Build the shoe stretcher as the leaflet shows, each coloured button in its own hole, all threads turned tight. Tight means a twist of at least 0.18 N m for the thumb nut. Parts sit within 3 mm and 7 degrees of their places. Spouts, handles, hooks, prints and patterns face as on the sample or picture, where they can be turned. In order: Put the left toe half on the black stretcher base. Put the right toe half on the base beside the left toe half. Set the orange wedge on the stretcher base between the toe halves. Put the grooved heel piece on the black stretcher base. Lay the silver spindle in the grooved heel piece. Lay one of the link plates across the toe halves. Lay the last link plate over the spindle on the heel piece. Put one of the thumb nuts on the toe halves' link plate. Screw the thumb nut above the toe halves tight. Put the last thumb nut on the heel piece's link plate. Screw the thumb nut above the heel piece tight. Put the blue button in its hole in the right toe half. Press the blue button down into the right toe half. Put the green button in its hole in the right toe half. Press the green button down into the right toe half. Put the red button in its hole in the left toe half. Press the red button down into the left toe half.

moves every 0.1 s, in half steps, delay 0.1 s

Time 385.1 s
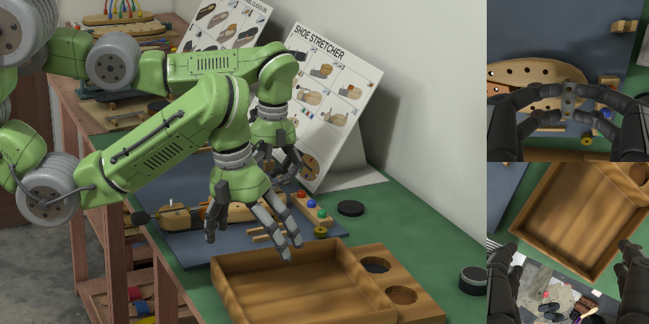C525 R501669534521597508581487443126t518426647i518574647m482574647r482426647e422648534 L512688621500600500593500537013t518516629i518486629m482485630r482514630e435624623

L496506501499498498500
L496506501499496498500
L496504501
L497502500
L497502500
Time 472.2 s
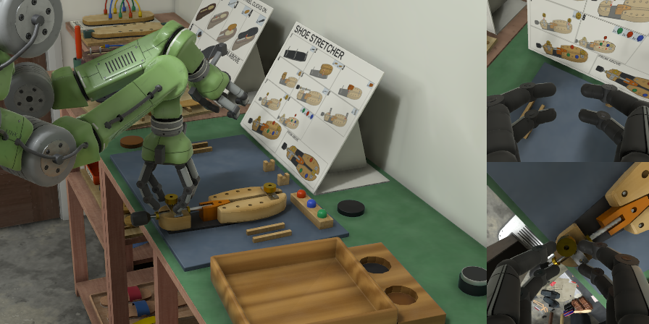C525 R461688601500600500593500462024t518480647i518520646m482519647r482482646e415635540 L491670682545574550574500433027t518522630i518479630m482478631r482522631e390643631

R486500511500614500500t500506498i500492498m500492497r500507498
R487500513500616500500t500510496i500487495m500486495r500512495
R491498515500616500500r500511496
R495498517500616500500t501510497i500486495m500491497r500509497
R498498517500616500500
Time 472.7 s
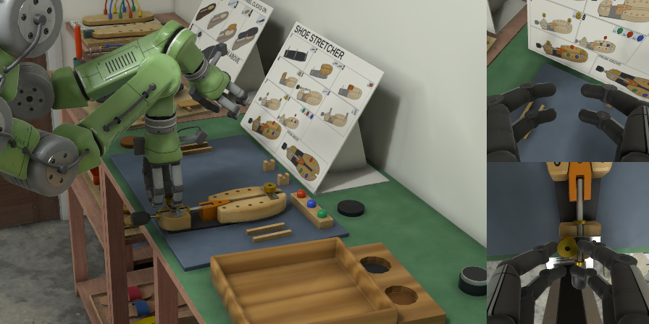C525 R458688604500600500524500403021t518481646i518518646m482508643r482492642e416640541 L491671682545574549574500433027t518522630i518479630m482478631r482522631e390643631

R503498516500616500500
R507498515500616500500t500510497i500486495
R510498512500618500500
R512498511500618500500
R513498507500616500500
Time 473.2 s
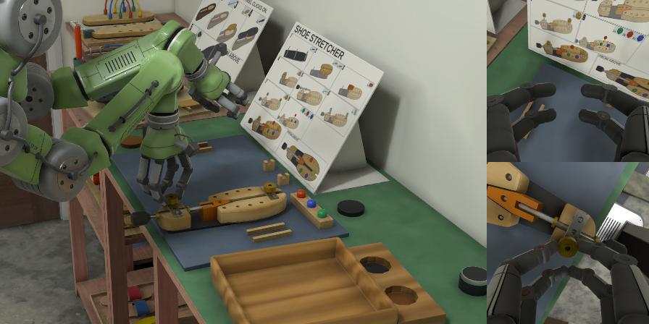C525 R460688609500600500419500441020t518482646i518518646m482507642r482493642e419646547 L491671682545574549574500433027t518522630i518479630m482478631r482522631e390643631

R515498503500616500500
R516498500500616500500
R516498497500616500500t500509497i500487496m500498500r500501500
R515500493500616500500
R512500490500616500500t500508497m500499500
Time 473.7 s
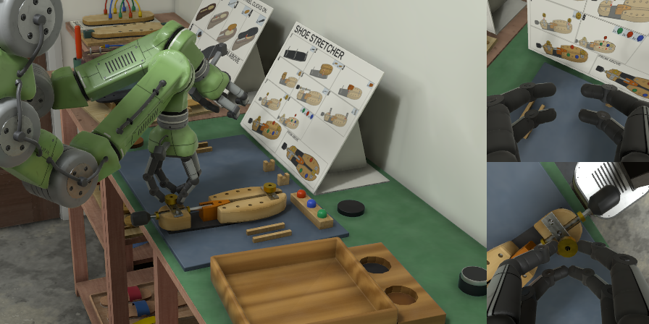C525 R465688610500600500409500542021t518482646i518519646m482507643r482493643e422650550 L491671682545574549574500433027t518522630i518479630m482478631r482522631e390643631

R510498487500616500500i500489497m500500499r500500499
R507498484500616500500t500507498i501490497m500501500r500499500
R506500482500616500500t500506498i501491497m500502501r500498501
R500500482498616501500i501489496m500501500r500499500
R498498481498616501500t500508498i501488496m500499500r500501500
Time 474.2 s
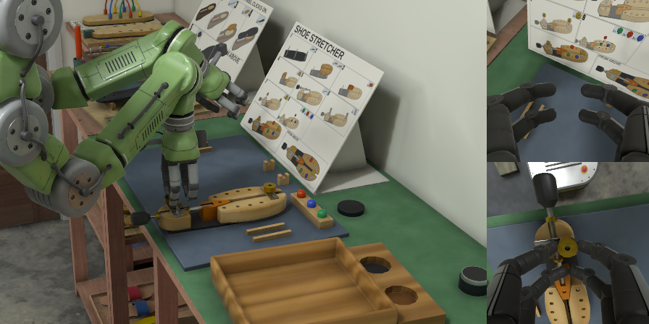C525 R467688606500600501494499600021t518482646i518519646m482508643r482492643e422654549 L491671682545574549574500433027t518522630i518479630m482478631r482522631e390643631

R493500482500616500500t500507497i501489496
R490500485500616500500t500508497i501488496
R486500486500616500500t500507497i501490496m500501500r500499500
R486498489500608500500i501491497
R491498492500568500500i501491497
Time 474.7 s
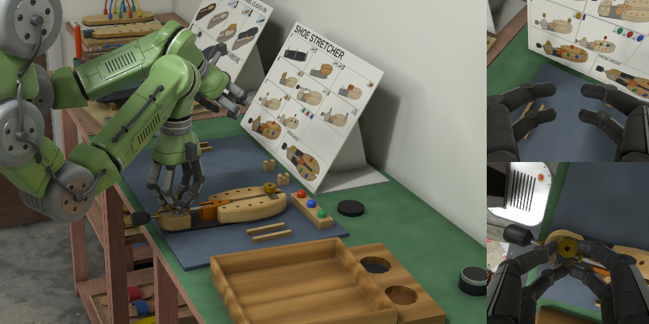C525 R465688602500600500584500554021t518482646i518519646m482508643r482492643e420654545 L491671682545574550574500433027t518522630i518479630m482478631r482522631e390643631

R496500498500526500500t500508497i501488495m500498499r500502499
R499500498i501488496
Rt500505498i501493497m500502501r500498501
Rt500503499i501496499m500504502r500497502
R499498498500496500500t500501500i500499500m500501501r500499501
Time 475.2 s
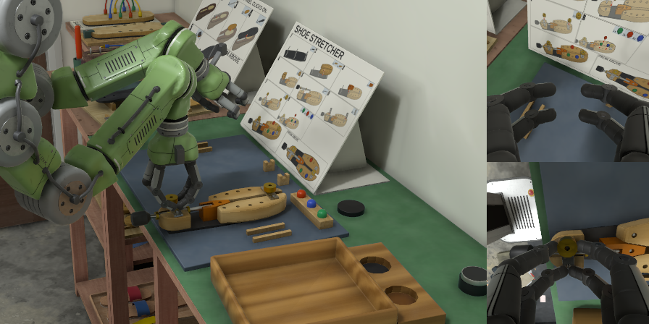C525 R464689601500600500594500535021t518481646i518518646m482509643r482491643e419654545 L491671682545574549574500433027t518522630i518479630m482478631r482522631e390643631

R500498500500490500500t500499500i500501500m500499499r500501499
R503500500500474500500m500499499r500500499
R506500501500454500500t500498499i500501499m500501499r500499499
R507498505500424500500t500498500i500502500m500503500r500497500
R509498511500398500500t500495500i500506500m500509501r500491501
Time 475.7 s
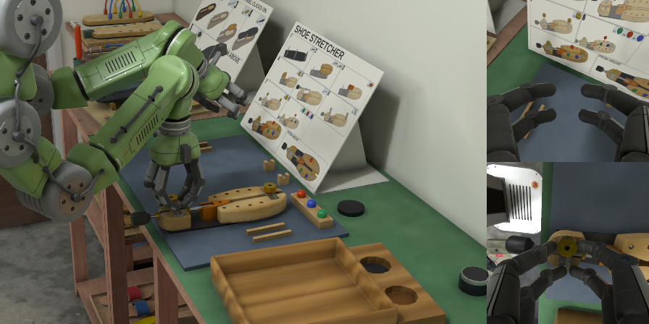C525 R466689602500600500576500565026t518478646i518521646m482510643r482490643e420653546 L491671682545574549574500433027t518522630i518479630m482478631r482522631e390643631

R507498515500384500500i500506500m500512502r500488502
R505498516500382500500t500497500i500504500m500512503r500488503
R501498517502384499500m500509502r500491502
R497500515502382499500m500506502r500494502
R494500515500382500500
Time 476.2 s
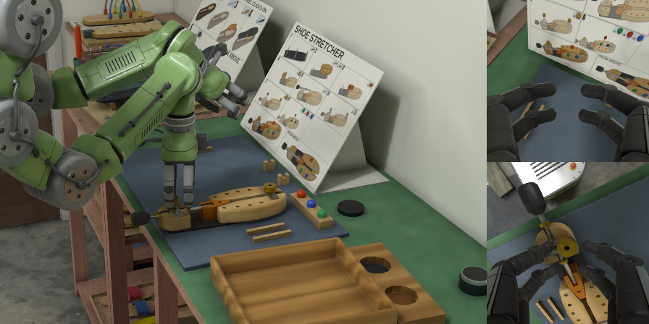C525 R467689606500600500479500598035t518474646i518526646m482524646r482476646e421648548 L491671682545574549574500433027t518522630i518479630m482478631r482522631e390643631

R491498515500382500500
R487498513500384500500
R484498508500384500500m500501500
R482498507500384500500
R481500502500382500500
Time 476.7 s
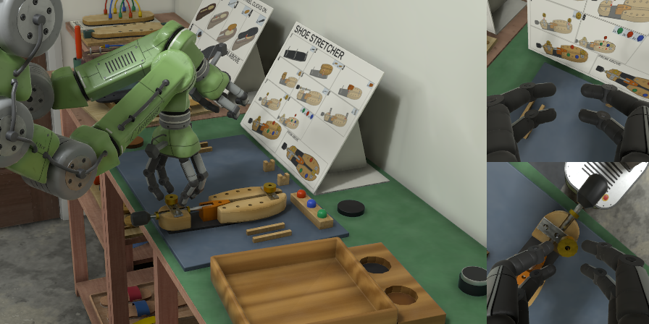C525 R464688610500600499404500527035t518474646i518526646m482526647r482475646e421644549 L491671682545574549574500433027t518522630i518479630m482478631r482522631e390643631

R480500498501382502500
R482498494503382500500
R482498491502384499500
R483500488500384500500
R487500485500382500500
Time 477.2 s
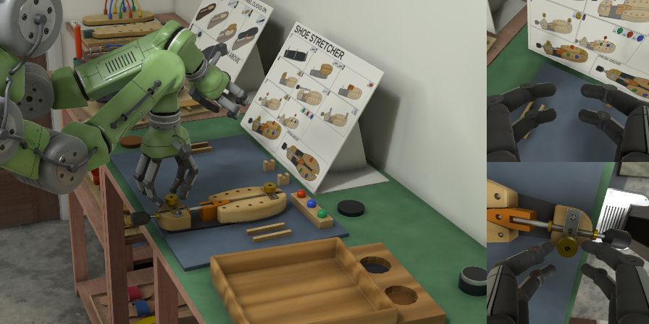C525 R460688609500600500424500435035t518474646i518526646m482526647r482475646e418641546 L491671682545574549574500433027t518522630i518479630m482478631r482522631e390643631

R492498484500382500500
R495498481500382500500
R498500481500384500500
R502500483500384500500
R505498483500384500500
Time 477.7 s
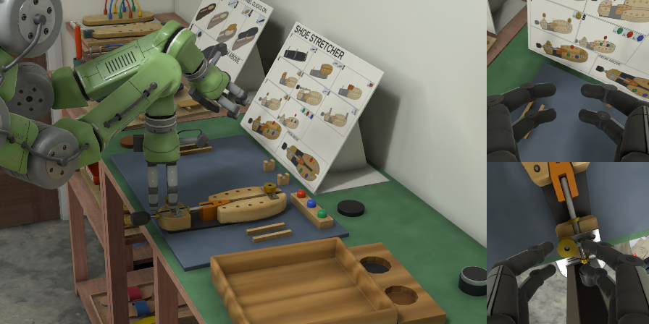C525 R458689604500600500532500405035t518474646i518526646m482526647r482475646e415635541 L491670682545574549574500433027t518522630i518479630m482478631r482522631e390643631

R509498485500382500500e496492493
R511498486500382500500e499504496
R514500489500382500500
R515500493500390500500
R507500496500432500500
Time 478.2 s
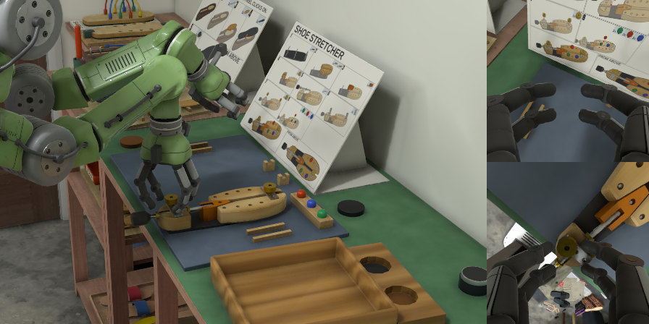C525 R462689601500600500598500482035t518474646i518526646m482526647r482475646e415633540 L491670682545574550574500433027t518522630i518479630m482478631r482522631e390644631

R502498499500474500500
hold
hold
R499500498500502500500t500502500i500498500m500497500r500502500
R497500500502506499500t500504500i500496500m500495500r500505500
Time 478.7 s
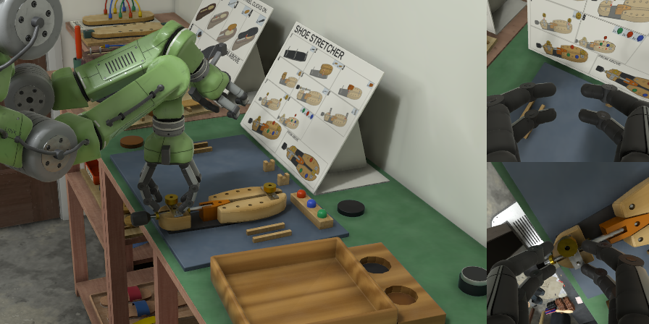C525 R462688601500600500600500494035t518474646i518526646m482526647r482475646e415632540 L491671682545574550574500433027t518522630i518479630m482478631r482522631e390644631

R497500500502510499500t500504500
R496498498500514500500t500504500i500496500m500495500r500505500
R494498499500530500500t500504500i500496500m500495500r500505500
R490500500500552500500t500504500m500499500
R485500504500580500500t500499500i500496500m500499499
